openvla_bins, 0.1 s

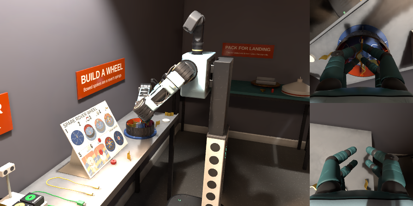R -24 -54 2144, -56 58 59, 34 -48 81, 20, tips 19 -18 131, 19 18 131, -19 18 131, -19 -18 131. L -60 114 1806, -1 93 37, -77 22 -60, 0, tips 19 8 130, 19 -6 130, -19 -10 130, -19 6 129. Base. Camera 762, 2 -95 -30

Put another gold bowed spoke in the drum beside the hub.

128 128 128 128 128 128 45 128 128 128 128 128 128 128 128 128 128 128 128 128 130 128 128 128 128 0 128 128 128 128 128 128 128 128 128 128 128 128 128 128 128
